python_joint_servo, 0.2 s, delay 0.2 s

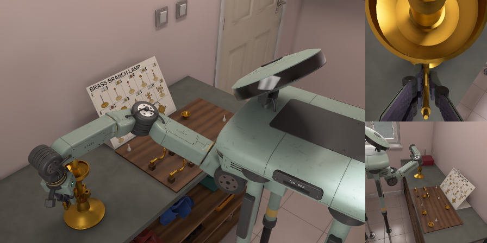R joints -8 112 -88 79 -77 110 -30, 625 379 981, 13 -25 -96, -89 -45 0, 9. Torso joints 615. Base. Camera -133 840 1903, 45 -67 -59, -82 -57 2
arm.servo_j([-0.148, 1.951, -1.543, 1.373, -1.347, 1.917, -0.529])
arm.gripper.move(0.009)
torso.move(0.615)
base.move(0.000, 0.000, 0.000)

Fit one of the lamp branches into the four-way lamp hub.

arm.servo_j([-0.124, 1.949, -1.541, 1.390, -1.347, 1.913, -0.527])
arm.gripper.move(0.000)
